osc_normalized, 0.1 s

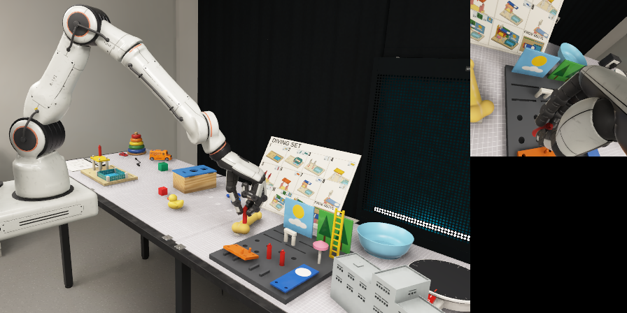R 502 -432 140, 0 -1 -100, 83 -55 0, 3, tips 21 53 176, 34 75 178, 8 80 178, -14 59 83, -31 58 75. Base. Camera -280 -1204 587, 67 70 -25, 73 -68 3

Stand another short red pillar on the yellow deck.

[0.001, 0.153, 0.008, 0.004, -0.009, 0.059, 1.00, 0.000, 0.000, 0.000, 0.000, 0.000, 0.000, 0.000, 0.000, 0.000, 0.000, 0.000, 0.000, 0.000, 0.000, 0.000, 0.000, 0.000, 0.000]
